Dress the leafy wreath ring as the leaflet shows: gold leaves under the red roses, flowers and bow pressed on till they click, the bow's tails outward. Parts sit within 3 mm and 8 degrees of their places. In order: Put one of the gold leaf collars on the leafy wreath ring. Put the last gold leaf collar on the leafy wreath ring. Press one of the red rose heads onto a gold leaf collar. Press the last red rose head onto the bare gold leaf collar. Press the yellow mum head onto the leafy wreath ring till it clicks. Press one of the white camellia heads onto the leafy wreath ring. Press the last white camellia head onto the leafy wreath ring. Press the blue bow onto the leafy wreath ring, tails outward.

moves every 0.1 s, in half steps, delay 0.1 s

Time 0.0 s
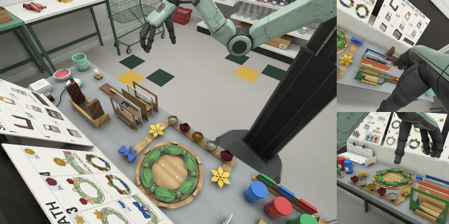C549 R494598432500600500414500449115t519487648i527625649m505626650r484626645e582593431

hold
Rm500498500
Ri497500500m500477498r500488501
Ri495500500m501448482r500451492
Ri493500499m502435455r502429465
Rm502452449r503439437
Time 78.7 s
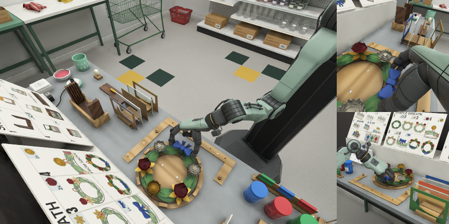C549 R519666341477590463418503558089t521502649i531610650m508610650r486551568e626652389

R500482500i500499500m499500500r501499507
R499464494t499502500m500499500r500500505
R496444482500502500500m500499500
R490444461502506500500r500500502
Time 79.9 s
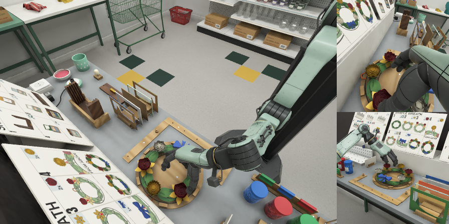C549 R511654305471591472432501573095t519499649i531612650m508613650r487548580e608633359

R493532473500504500500
R499524494
R500512504
R500504502
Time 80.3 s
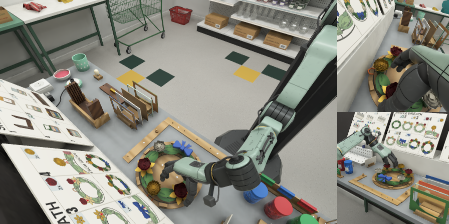C549 R510661298470592474435500576095t519499649i531612650m508613650r487548580e607628354

hold
hold
R498518502
R496534504498500502500
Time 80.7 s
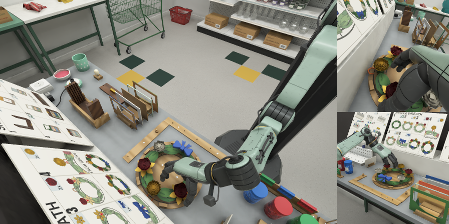C549 R510661297470592474435500576095t519499649i531612650m508613650r487548580e607629354

R498540504
R500536502
R500528500
R500520500
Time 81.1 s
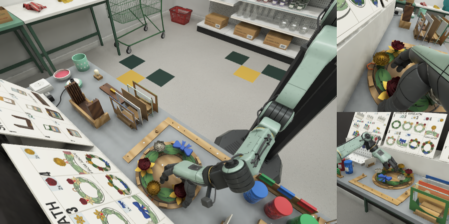C549 R509669298469591473435500576095t519499649i531612650m508613650r487548580e608630355

R503510506
R505502510
R507498509
R507500505
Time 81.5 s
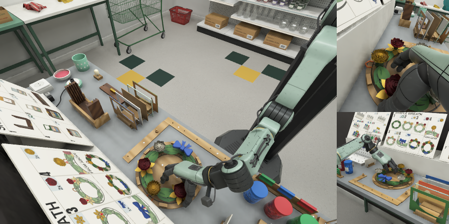C549 R510672299469591473435500576095t519499649i531612650m508613650r487548580e609632357

R506500503
R506500503
hold
hold
